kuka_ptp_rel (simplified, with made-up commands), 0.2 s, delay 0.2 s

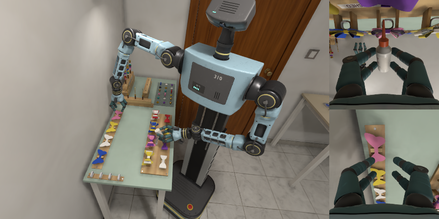R joints 5 101 -76 92 -63 21 31, 173 -584 102, 0 1 -100, -55 84 1, 37, tips 18 -27 131, 19 27 131, -19 26 131, -19 -26 131. L joints -3 15 -84 90 -83 -21 -2, 185 -191 129, 44 -84 -31, 89 47 0, 27, tips 19 21 131, 19 -23 131, -19 -22 131, -19 21 131. Torso joints 889. Base. Camera 789 241 963, -63 -43 -65, -61 79 7

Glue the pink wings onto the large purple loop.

R: PTP_REL {A1 -0.08, A2 -1.98, A3 -0.26, A4 -2.17, A5 0.78, A6 -0.21, A7 -1.13}
R: GRIP(37.3)
L: PTP_REL {A1 -0.02, A2 0.07, A3 -0.03, A4 0.06, A5 -0.12, A6 -0.03, A7 0.10}
L: GRIP(12.5)
